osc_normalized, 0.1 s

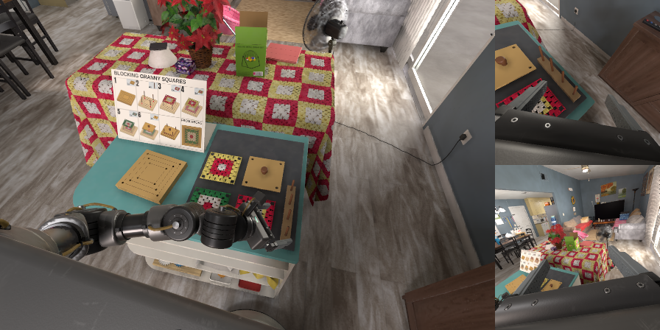R 466 -424 1402, 86 50 -7, 51 -86 6, 110. L 413 18 962, 51 -57 -64, -75 -67 0, 110. Base. Camera 122 20 1584, 59 17 -79, 27 -96 0

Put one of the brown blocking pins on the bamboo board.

[0.000, 0.000, 0.000, 0.000, 0.000, 0.000, -1.00, 0.023, -0.037, -0.079, 0.000, 0.000, 0.000, -0.27, 0.000, 0.000, 0.000]
